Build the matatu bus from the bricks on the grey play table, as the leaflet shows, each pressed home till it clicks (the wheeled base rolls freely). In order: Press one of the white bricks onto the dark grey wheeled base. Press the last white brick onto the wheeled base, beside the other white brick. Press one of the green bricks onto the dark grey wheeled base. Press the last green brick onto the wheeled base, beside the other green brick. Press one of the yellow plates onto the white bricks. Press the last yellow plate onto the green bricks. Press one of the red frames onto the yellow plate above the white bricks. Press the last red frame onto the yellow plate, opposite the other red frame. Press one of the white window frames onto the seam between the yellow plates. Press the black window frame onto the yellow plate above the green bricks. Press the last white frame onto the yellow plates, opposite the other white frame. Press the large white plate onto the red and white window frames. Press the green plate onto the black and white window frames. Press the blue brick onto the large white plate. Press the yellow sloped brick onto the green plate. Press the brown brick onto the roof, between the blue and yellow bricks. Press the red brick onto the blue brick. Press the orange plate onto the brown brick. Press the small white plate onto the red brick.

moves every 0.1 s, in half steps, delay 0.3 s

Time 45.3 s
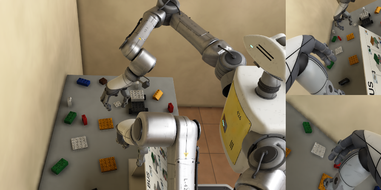C541 R485720479501600500401501485041t514522634i526579636m507579636r489544571e535654565 L503675387500600500548500412067t512491634i525408636m507408635r489457571e536684305

R432540450502526501500
R431544444501526502500
R431546439499528504500
R431546437499528504500
R430546435501528502500
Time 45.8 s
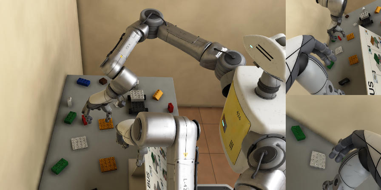C541 R467730469502600500400502506052t513517634i526585636m507585636r489544571e518661549 L502675387500600499548500412067t512491634i525408636m507408635r489457571e536684305

R431548433501528502500
R431546433499528502500
R432546435499528502500
R435546440499528504500
R445544448499526504500
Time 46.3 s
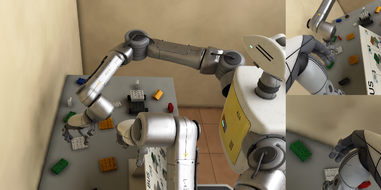C541 R446744449501600500406501534052t513517634i526585636m507585636r489544571e504672522 L502675387500600499548500412067t512491634i525408636m507408635r489457571e536684305

R461536463499518504500
R479524479501512504500
R492510493
hold
hold
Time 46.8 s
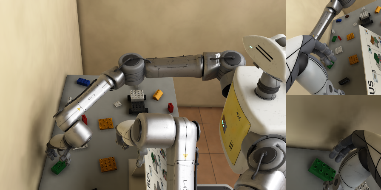C541 R431756436501600500415501553052t513517634i526585636m507585636r489544571e500682494 L502675387500600500548500412067t512491634i525408636m507408635r489457571e536684305

hold
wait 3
R501498504
hold
hold
hold
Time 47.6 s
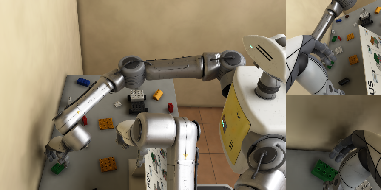C541 R430757435500600500416500555052t513517634i526585636m507585636r489544571e500683491 L502675387500600500548500412067t512491634i525408636m507408635r489457571e536684305

R503510503498500499500t501504500i500496500m500496500
R503522503t501505500i500494500m500494500
R503524503t501505500
R503518503500502500500t501504500i500494500m500494500
R501510502t501503500i500494500m500494500
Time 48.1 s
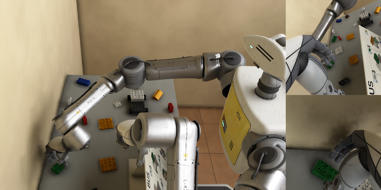C541 R430759435500600500416500555048t513519634i526583636m507583636r489544571e500684491 L502675387500600500548500412067t512491634i525408636m507408635r489457571e536684305

Rt501503500i500494500m500494500
Rt501503501i500494500m500494500
R504498501t501504501i500494500m500494500
Rt501504500i500494500m500494500
Rt500502499i500498499m500499499
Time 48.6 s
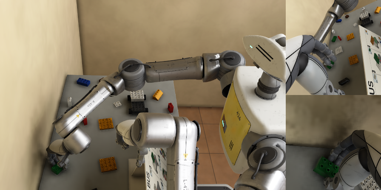C541 R430762436500600500417500555033t514524634i526574636m507574636r489544571e501686490 L502675387500600500548500412067t512491634i525408636m507408635r489457571e536684305

Rt501516496i499493498m500494497r500500499
Rt503530490i498487495m499488494r500500497
Rt504538485i497482493m499483492
Rt504536486r500500497
Rt504536486i497481493m499482492r500500497
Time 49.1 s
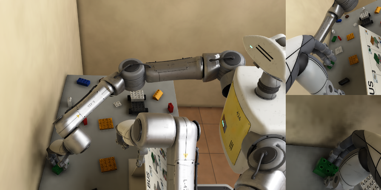C541 R430762436500600500417500555028t514526634i526570635m507570635r489544571e501686491 L502675387500600500548500412067t512491634i525408636m507408635r489457571e536684305

Rt504535486r500500497
R501496502t504535486r500500497
R503486503500498500500t504535486r500501497
R506472506500494500500t503535486r500501497
R517460520500490500500t503535486r500501497
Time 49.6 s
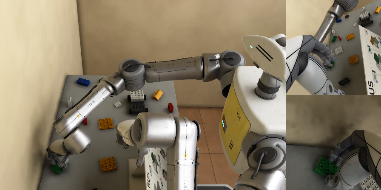C541 R430762436500600500417500555025t515528634i526570635m506570635r489544566e501686491 L502675387500600500548500412067t512491634i525408636m507408635r489457571e536684305

R531458537500488500500t503535486
R549466559498486499500t503535486r500501498
R563476576498484499500t503535486
R570484584500482500500t503535486r500502499
R574488585501482498500t503535486
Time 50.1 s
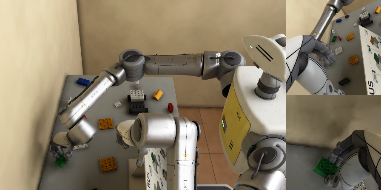C541 R435754441500600500413500548025t515528634i526570635m506570635r489545561e500681499 L502675387500600500548500412067t512491634i525408636m507408635r489457571e536684305

R574488585501484498500t503535486
R574488585501484498500t503535486
R574488587499482498500t503535486
R574488587499482498500t503535486
R574488587501484498500t503535486
